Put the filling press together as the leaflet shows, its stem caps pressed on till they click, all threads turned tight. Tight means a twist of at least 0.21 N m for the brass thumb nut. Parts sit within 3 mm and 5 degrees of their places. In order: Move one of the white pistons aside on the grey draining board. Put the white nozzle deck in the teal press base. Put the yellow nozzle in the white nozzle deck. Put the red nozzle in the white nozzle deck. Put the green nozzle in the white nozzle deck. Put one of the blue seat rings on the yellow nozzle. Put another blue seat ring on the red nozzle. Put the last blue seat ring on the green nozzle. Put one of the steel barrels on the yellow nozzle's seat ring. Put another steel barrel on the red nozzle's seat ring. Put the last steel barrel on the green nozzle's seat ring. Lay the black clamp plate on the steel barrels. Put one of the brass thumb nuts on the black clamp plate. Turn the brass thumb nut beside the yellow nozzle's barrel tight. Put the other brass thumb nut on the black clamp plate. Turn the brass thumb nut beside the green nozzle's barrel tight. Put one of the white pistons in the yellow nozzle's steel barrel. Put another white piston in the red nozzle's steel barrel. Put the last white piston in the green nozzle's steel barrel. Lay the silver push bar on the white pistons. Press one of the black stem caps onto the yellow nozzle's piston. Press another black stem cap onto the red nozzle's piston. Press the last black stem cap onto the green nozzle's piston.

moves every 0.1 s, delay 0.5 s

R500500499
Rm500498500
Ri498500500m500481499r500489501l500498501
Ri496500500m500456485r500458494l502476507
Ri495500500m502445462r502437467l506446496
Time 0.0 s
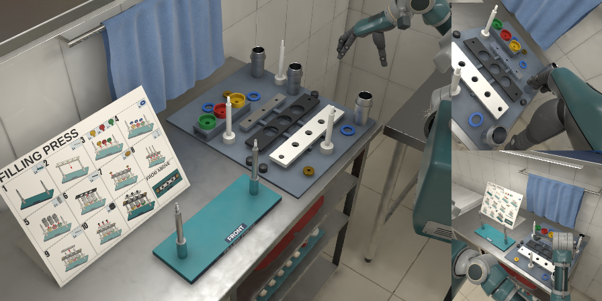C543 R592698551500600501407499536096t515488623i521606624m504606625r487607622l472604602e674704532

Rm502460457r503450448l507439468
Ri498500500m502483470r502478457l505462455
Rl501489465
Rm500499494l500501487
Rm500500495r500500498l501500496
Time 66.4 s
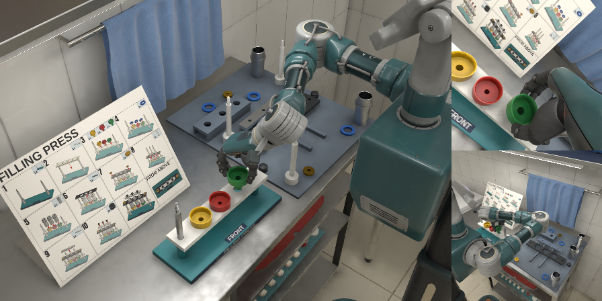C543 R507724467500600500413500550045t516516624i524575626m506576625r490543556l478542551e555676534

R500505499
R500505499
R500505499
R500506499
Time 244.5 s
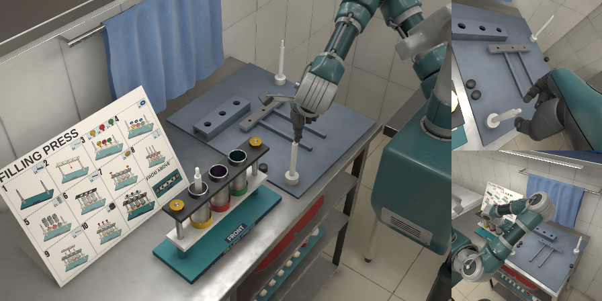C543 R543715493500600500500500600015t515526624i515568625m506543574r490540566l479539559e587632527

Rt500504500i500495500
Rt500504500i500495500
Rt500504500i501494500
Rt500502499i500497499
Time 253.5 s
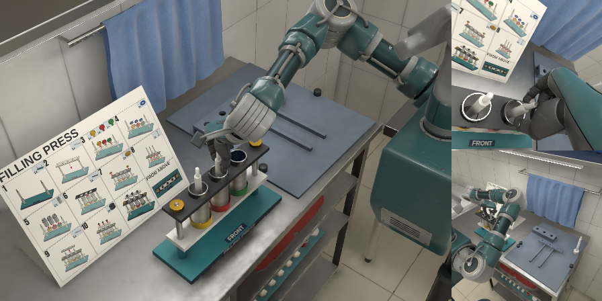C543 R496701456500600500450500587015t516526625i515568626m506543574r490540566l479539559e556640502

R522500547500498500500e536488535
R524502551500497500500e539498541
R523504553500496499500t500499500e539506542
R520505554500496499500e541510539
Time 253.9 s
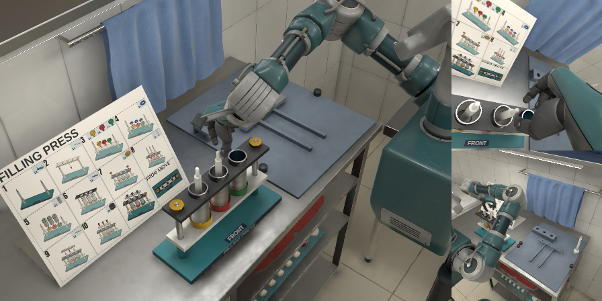C543 R497692458500600500450500587015t516526625i515568626m506543574r490540566l479539559e559637503

R518504554500496500500e542512536
R517504554500496500500e543514532
R516504554501496500500e543515528
R515505554501496500500e543517525
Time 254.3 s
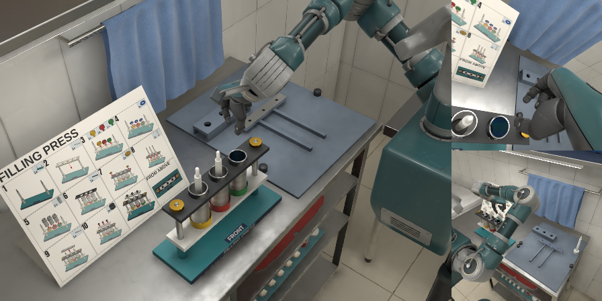C543 R506692479500600500447500585015t516526625i515568626m506543574r490540566l479539559e577634522

R515504554500496500500e542517521
R515505554500495500500e542518518
R515506554501495500500e540519515
R516506554501495500500e538519512
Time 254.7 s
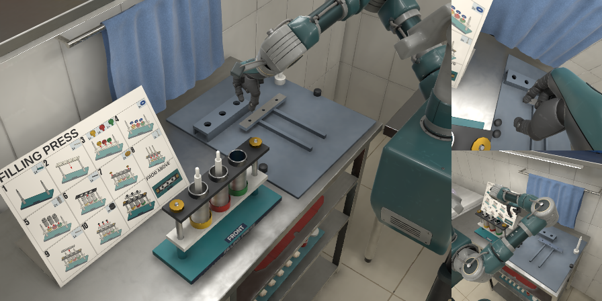C543 R512693500500600499443500582015t515525625i515568626m506543574r490540566l479539559e591638533

R516507554500495500500e535518509
R516507554500495500500e533519507
R516508553501495500500e530518505
R517509553501496500500e525515503
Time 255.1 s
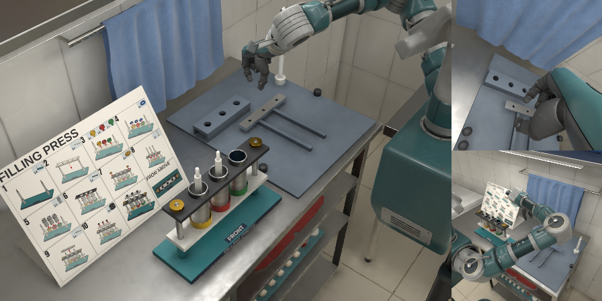C543 R518696523500600499437500578016t515525625i515568626m506543574r490540566l479539559e608645543

R517508553500496500500e521514502
R517509553500496500500e518512501
R517509553501496500500
R517508553501497500500
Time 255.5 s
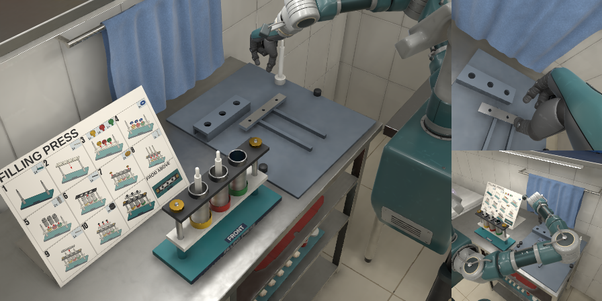C543 R524699547500600499432500573016t515525625i515568626m506543574r490540566l479539559e623652547

R517508553501497501500
R517508552501497501500
R516508548
R512505538501499500500
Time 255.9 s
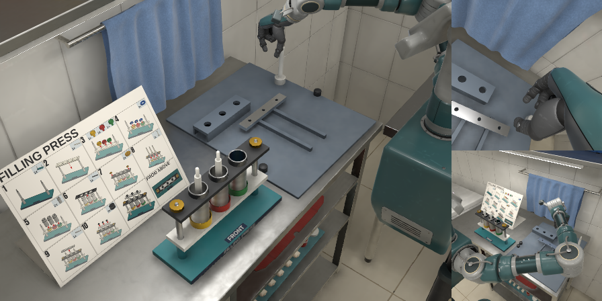C543 R531702570500600499427501568016t515525625i515568626m506543574r490540566l479539559e632658548

R508504526e492501501
R504501513
hold
hold
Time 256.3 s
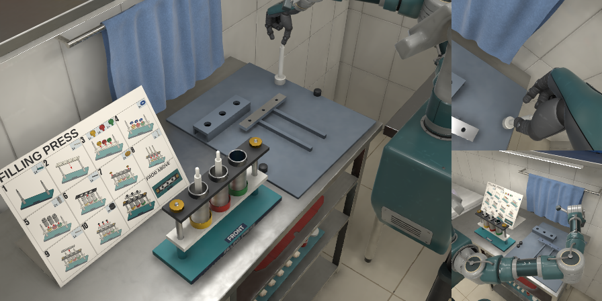C543 R538707596500600500424500565016t515525625i515568626m506543574r490540566l479539559e634663549

R500499498500500500500
hold
hold
hold
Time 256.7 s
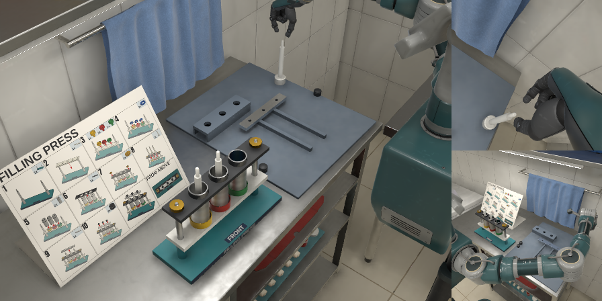C543 R541709606500600500423500564016t515525625i515568626m506543574r490540566l479539559e632664549

hold
hold
R499499498
hold
R500499498
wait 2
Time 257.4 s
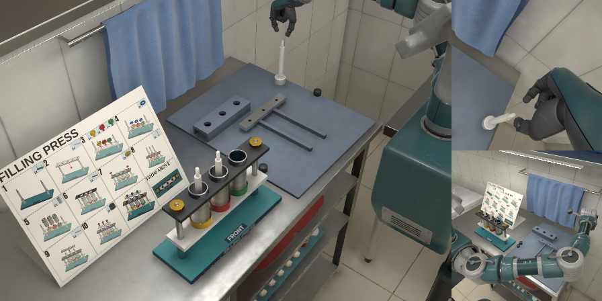C543 R541708606500600500423500564016t515525625i515568626m506543574r490540566l479539559e632664549

R502506497
R504514496
R504521497
R502522498
R501523498
R501522498t499504500i500495500
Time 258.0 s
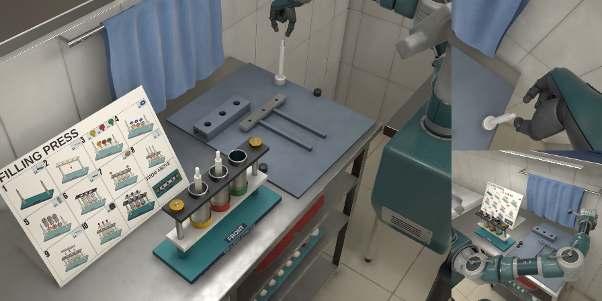C543 R540708606500600500423500564016t515525625i515568626m506543574r490540566l479539559e631664549

R500519498t499506500i500493500
R500516498t500506500i501493500
R500509498t500505500i501492500
Rt500505500i501493500
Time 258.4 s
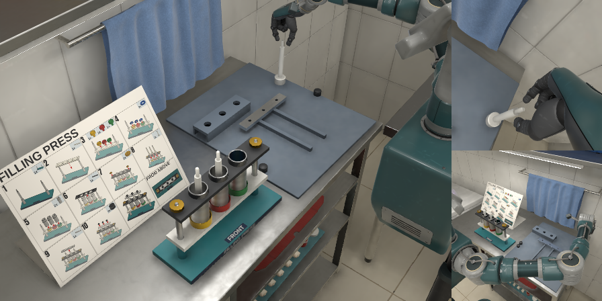C543 R541717606500600500423500564016t515525625i515568626m506543574r490540566l479539559e633667549

Rt500505500i500494500
Rt501505499i501494498
Rt501509497i502490496m500500498r500500498l500500498
Rt501513495i502487494m500500497r500500497
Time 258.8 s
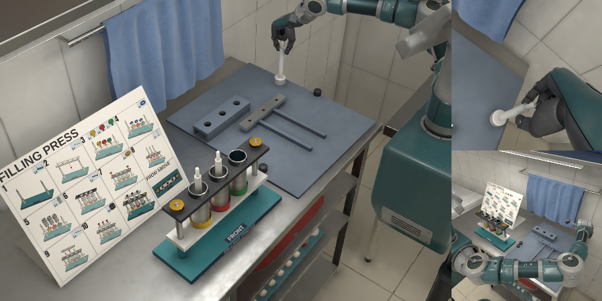C543 R542726605500600500423500564005t515531625i516560626m506543574r490540566l479539559e633670550

Rm500500497r500500497l501500497
Rt501512496m500500497r500500497
Ri502488496m500500497r500500497l501501498
Rm500500497r500500497l500500498
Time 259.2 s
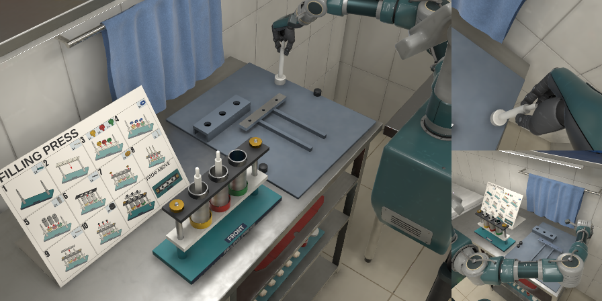C543 R542726605500600500423500564003t515532625i516558626m506544574r490540566l479539559e633670550

R500497498
R500487498m500500497r500500497l500500498
R500475497
R498462493e499486499
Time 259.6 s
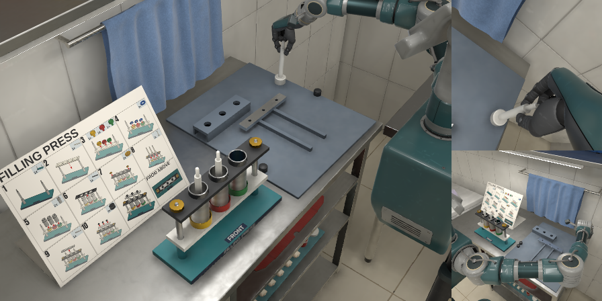C543 R542726605500600500423500564003t515533624i516557626m506544570r490540562l479539556e633670550

R497453488m500500497r500501498l500501498e500482498
R494451479e500483498
R492454471e501483497
R490460463m500501498r499501499l500501499
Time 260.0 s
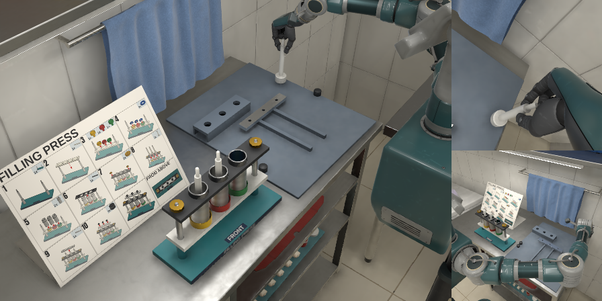C543 R542721605500600500423500564003t515533624i516558626m507544566r490540559l479540553e634669550

R489464458
R488468455
R487470454r500502499
R487471453
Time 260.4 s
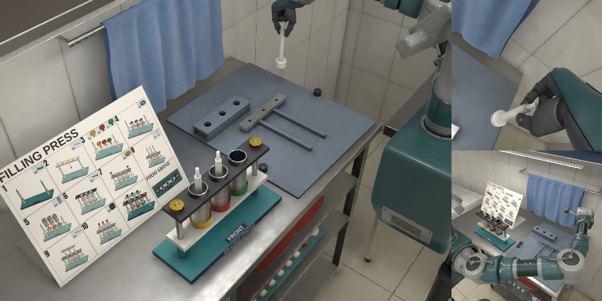C543 R540704599500600500423500564003t515533624i516558626m507544564r491541557l479541552e634663549

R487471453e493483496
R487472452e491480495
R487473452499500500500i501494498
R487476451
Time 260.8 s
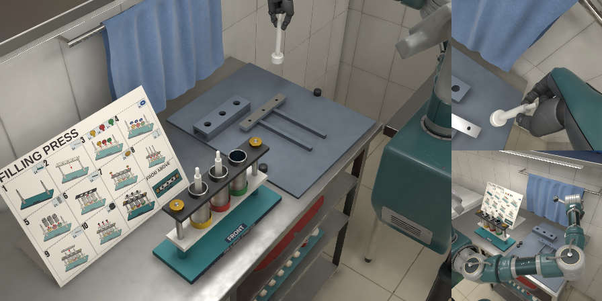C543 R536690582500600501423500564003t515533624i516558626m507545562r490542556l478542551e635657548

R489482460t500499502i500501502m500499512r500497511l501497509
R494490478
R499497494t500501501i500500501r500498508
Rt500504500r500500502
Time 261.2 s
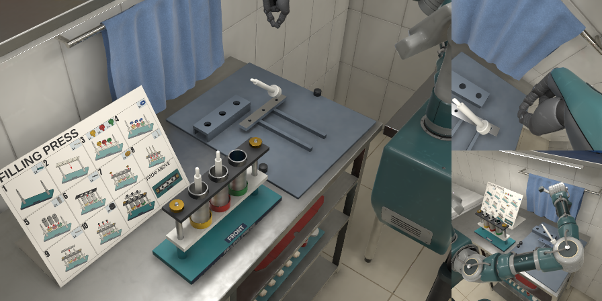C543 R531678563500600501423499564000t515539622i517550624m507545562r490543556l478542551e632650546

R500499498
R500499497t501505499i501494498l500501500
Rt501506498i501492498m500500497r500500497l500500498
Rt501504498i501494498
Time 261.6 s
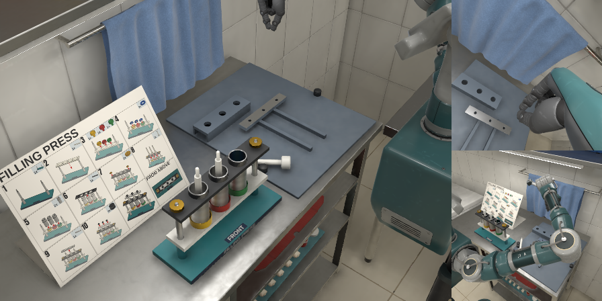C543 R528672550500600500423500564000t515538624i517552626m507544574r490540566l479539559e627644544

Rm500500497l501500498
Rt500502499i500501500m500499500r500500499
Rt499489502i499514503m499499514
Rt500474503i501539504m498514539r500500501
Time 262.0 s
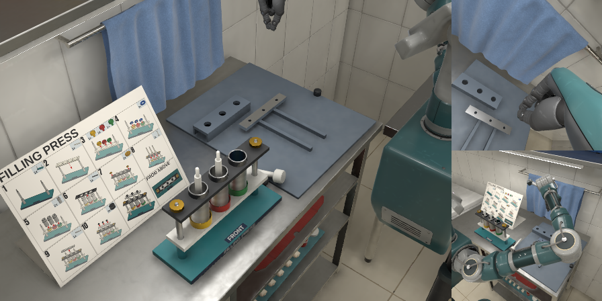C543 R528672550500600500423500564000t515540625i517551626m507544574r490540566l479539559e627644544

Rt500459500i505552500m499545550r500500502l500500501
Rt501465498i505537498m501557536l500500502
Rt501476496i505516497r500500502
Rt500487497i503509497m501520501
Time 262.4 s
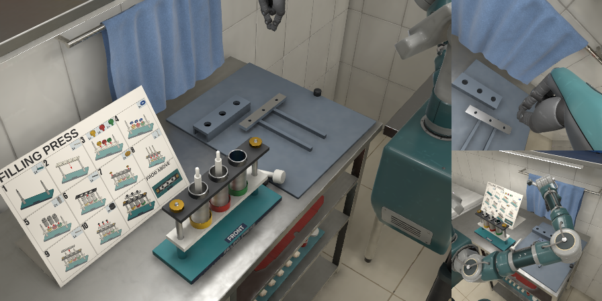C543 R528672550500600500423500564000t515536625i517551625m506543575r490540563l479539557e627644544

Rm500511500l500500501
hold
Rm500504500
hold
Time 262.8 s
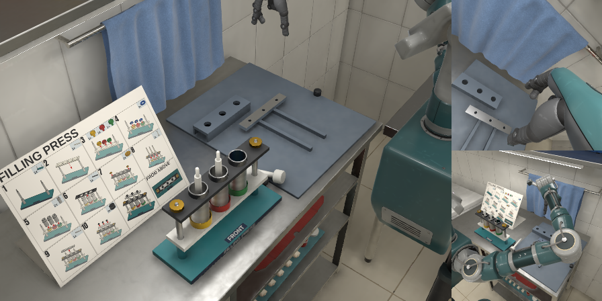C543 R528672550500600500423500564083t515497625i521599626m506591625r490540565l479539559e627644544

R499505494500498501500
R498513487499494502500
R497520482497489504500
R496524479495485505500t500501500i500497501m500499500
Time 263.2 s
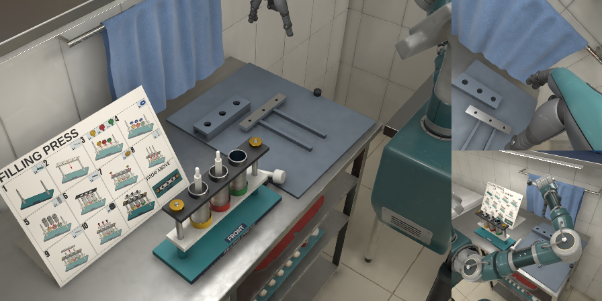C543 R528672550500600500423500564096t515488623i524606624m506606626r490540566l479539560e627644544

R496524479494483505500t500506501i500488501m500493500
R497524480494483505500t500511501i500484501m500488500
R497522482494482505500t500515501i500487500m500488500
R498521483493482505500t500513500i500488500m500488500
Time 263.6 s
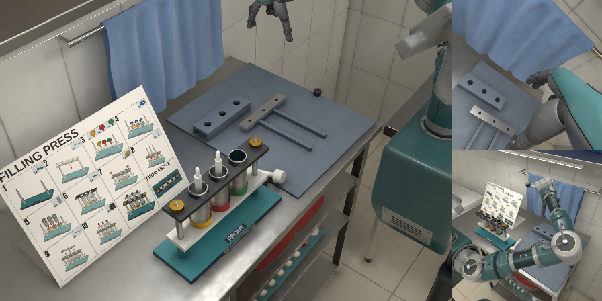C543 R527676547498600499420499560096t515488623i524606624m506607625r490540566l479539560e628646545

R498520484493482505500t500512500i500493500m500488500e506517503
R498519484493482504500t500506500i500494500m500488500e503514502
R497519485492482503500t500506500i500495500m500495500
R497519486492483503500t500504500m500495500
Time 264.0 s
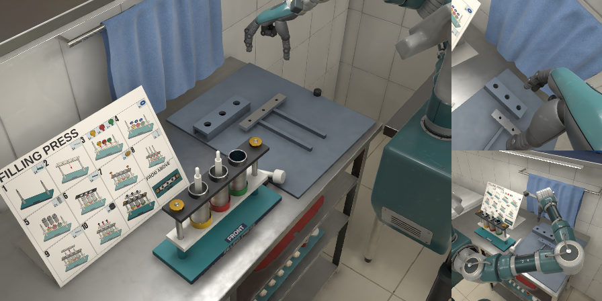C543 R525687538492599488406497535079t515499624i524590625m506595625r490540566l479539560e633656548

R498518486492483502500t500499500i500500501m500499500
R499518486492482501500t500504500i500498500m500496500r500500499l500500499
R498518486492482501500t500502500i500499500m500499500r499500500l500501500
R498519486492482501500t500504500i500497500m500498500l500500499
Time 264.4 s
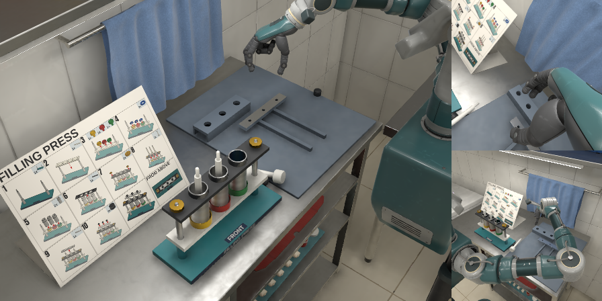C543 R525694532492597477401495513058t515510624i524582625m506582625r490540566l479539560e634661548

R498519485492482500500t500501500i500501500m500501500r500500501l500500501
R499519485492481500500i500501500
R499519485492481499500m500501500e477514501
R499519486492482498500
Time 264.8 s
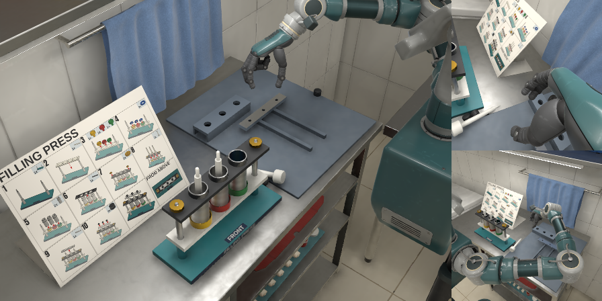C543 R524702526497593464401492488051t515513624i524579626m506579625r490540566l479539559e631668550

R499519485493482498500
R499520485493482498500
R500521484493481497500
R500522484493481496500
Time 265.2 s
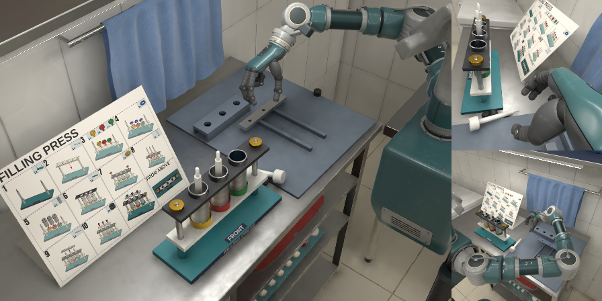C543 R524711519510588453409489460050t515515624i524579626m506580625r490540566l479539560e622677550

R500523483493481496500
R500524482494482495500
R501526480494482495500e465514487
R501528480495482495500
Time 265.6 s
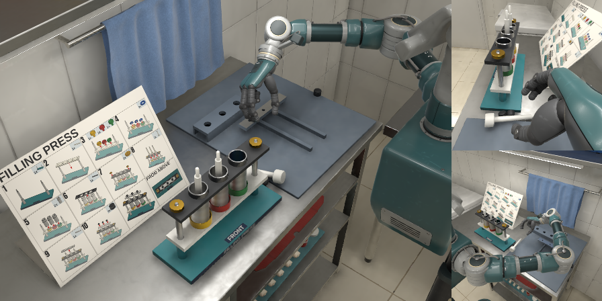C543 R524718514524583449420487442050t515515624i524579626m506580625r490540566l479539560e613681550

R502526481496485496500
R502522484497489496500
R502513490498493498500
hold
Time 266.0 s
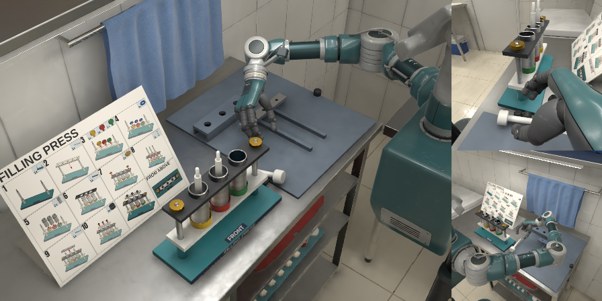C543 R525729507545574451440484422050t515515624i524579626m506580625r490540566l479539560e596690544

hold
R500500499
hold
R501502497t500501500i500499500m500499500
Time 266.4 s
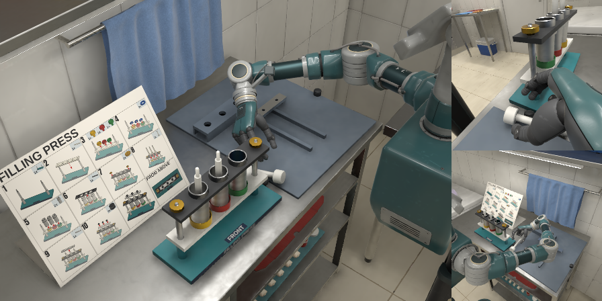C543 R526738501557569456454482413050t515515624i524579626m506580625r490540566l479539560e587696539

R503508493501501500500t500506500i500497500m500497500r500500499l500500499
R506515489501502500500t500501500i500499500m500499500
R507519487i500499500m500499500
R508518487500502500500
R507515489r500500501e505505501
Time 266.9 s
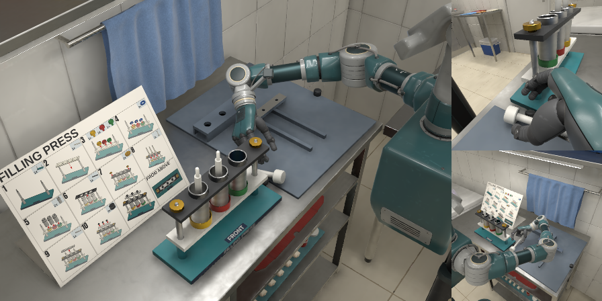C543 R526738501557569456454482413050t515515624i524579626m506580625r490540566l479539560e587696539

R506511490
R506509492
R507509493
R507509494
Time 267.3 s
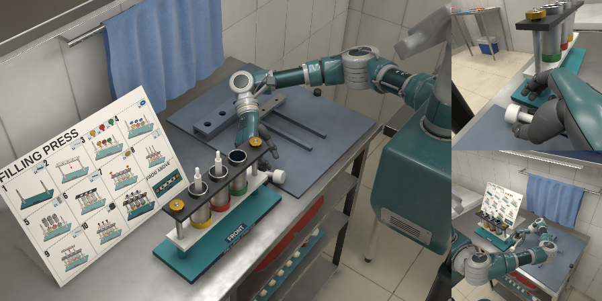C543 R528745497556570455452483414046t515517624i524578626m506577625r490540566l478539559e590700540

R506508494
hold
hold
Rl501500501
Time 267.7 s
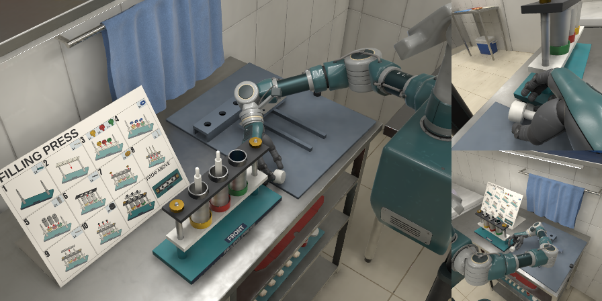C543 R531749494555570454451483414046t515516624i524578626m506577625r490540566l478539559e592701540

R501501498500500499500t500504500i500496500m500496500
Rt500505500i500495500m500495500
Rt500505500i500494500m500495500
R501501499t500504500i500494500m500495500
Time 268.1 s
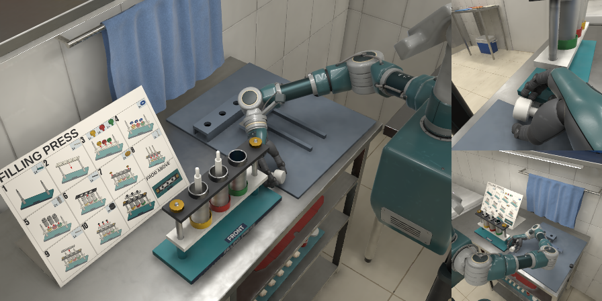C543 R533752492555570455451483414047t515516624i524578626m506577625r490540566l479539559e594702540

Rt500504500i500494500m500495500
Rt500504500i500494500m500495500
Rt500499500i500499500m500495500
Rm500497500
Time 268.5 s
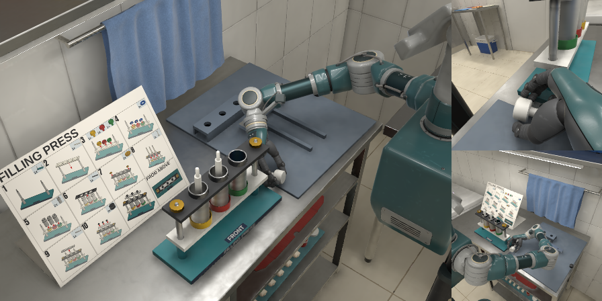C543 R533752492555570455451483414039t515520624i524573626m506573625r490540566l479539560e594702540

Rt501510498i499494498m500497498r500500499l500500499
Rt502521495i499489497m500494497r500500497l500500498
Rt502529491i498486496m500489495l500500497
Ri498486496r500500497
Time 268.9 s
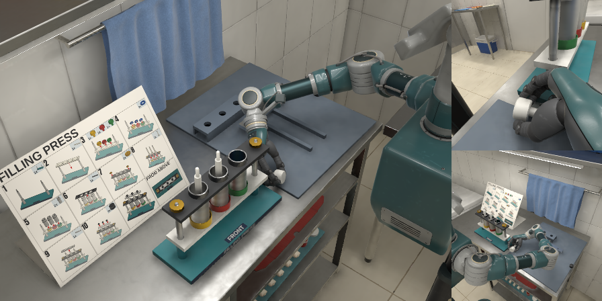C543 R533752492555570455451483414032t515522625i524569626m506568626r490540566l479539560e594702540

Rt502526492r500500497l500500497
Rr500500497
Rr500500497l500501498
Rr500500497l500501498
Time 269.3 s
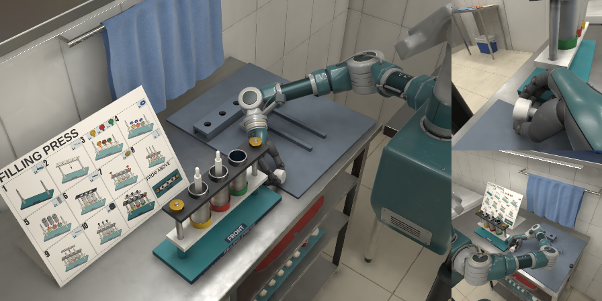C543 R533752492555570455451483414030t515522624i524568625m506567625r490540565l479539559e594703540

hold
Rr500501497l500501498
Rt502518496i499489498m499493498l500501498
hold
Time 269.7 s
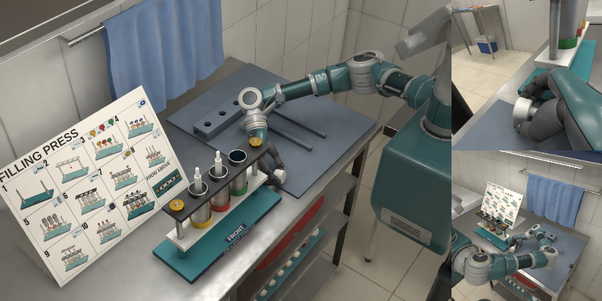C543 R533752492555570455451483414029t515523624i524568625m507566625r490540561l479539555e594703540

Rt502519495r499501499l500501499
Rt502520495i499489497
R500494498t501519495r499502499
R500486498
R500479499
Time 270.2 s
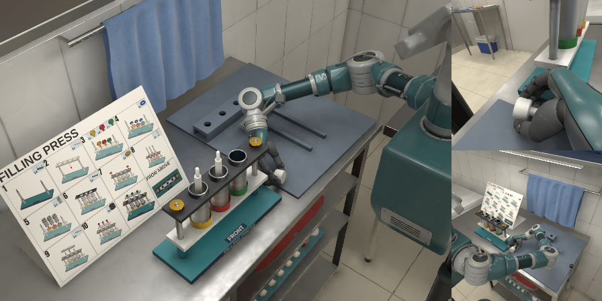C543 R533752492556570455451483414029t515523624i524568626m506566625r491540557l479541552e594703540

R500478500501501501500
R500480502503503504500
R501481504506506507500t503521495i498488497m500491497e518485510
R502482506508509510500t503524493i498487496m500490496e526483512
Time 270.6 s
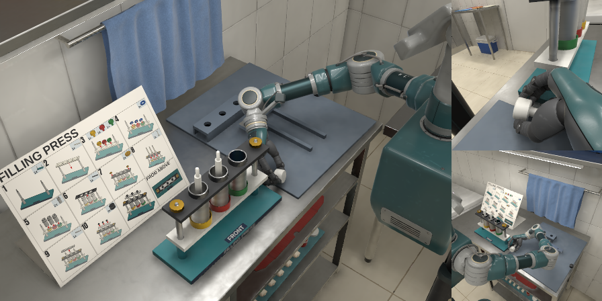C543 R533751492556569455451483414029t515523624i524568626m506566625r490542556l478542551e594702540

R502483507510510512500t504526492i498486496m500489495e530482512
R501484508511510513500e531484510
R500485508512511513500e530485508
R499488508512511512500m499490496e528486506
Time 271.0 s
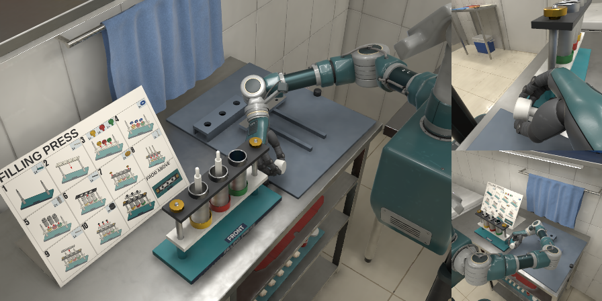C543 R533743493552573455449484415029t514523624i524568626m506567625r490542556l478542551e596699543

R499490508512511512500e527485505
R499490508513510512500e526485504
R499492508514510511500e522489502
R498493507514510511500e521490501
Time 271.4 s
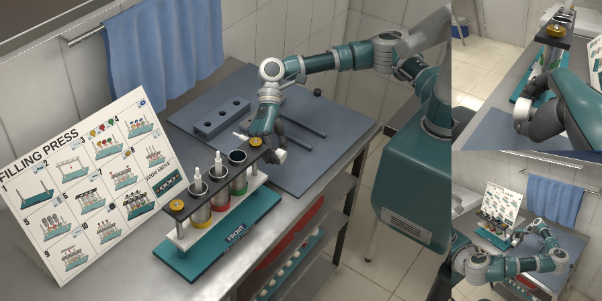C543 R533736497532586461440486421029t515523624i524568626m507566625r490542556l478542551e608691547

R497494507514510510500e519488501
R497496507514510510500
R497498508515510509500
R496500508515510509500
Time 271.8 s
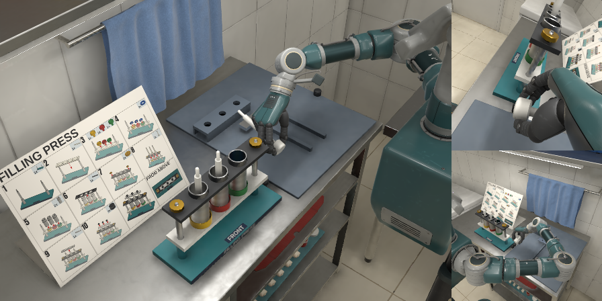C543 R531733501510596474431488429029t515523624i524568626m506566625r490542556l478542551e619685550

R496501507516510508500
R496503507516509508500
R496504506516509508500
R496506506516509507500
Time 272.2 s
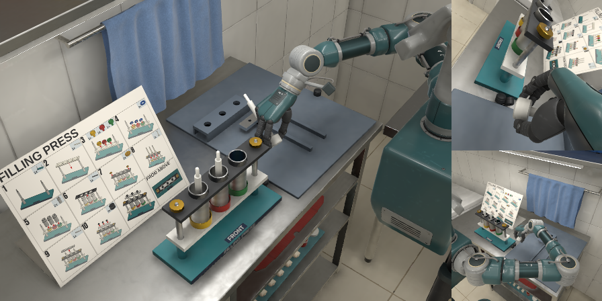C543 R529731506493600493422490438029t515523624i524568626m506566625r490542556l478542551e627680550

R496507505517509506500
R495508505517509506500
R495509505518509506500
R495511505518509505500
